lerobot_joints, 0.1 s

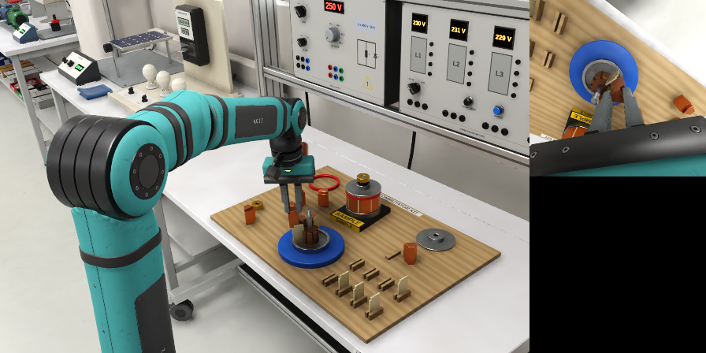R joints -40 0 111 -2 69 -14, 512 363 129, 3 -2 -100, -81 59 -3, 17. Camera 30 -612 796, 35 81 -47, 90 -44 -9
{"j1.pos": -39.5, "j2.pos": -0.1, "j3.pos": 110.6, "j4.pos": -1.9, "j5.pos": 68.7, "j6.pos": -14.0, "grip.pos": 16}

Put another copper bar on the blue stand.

{"j1.pos": -39.4, "j2.pos": 0.1, "j3.pos": 111.1, "j4.pos": -1.9, "j5.pos": 68.0, "j6.pos": -14.1, "grip.pos": 0}
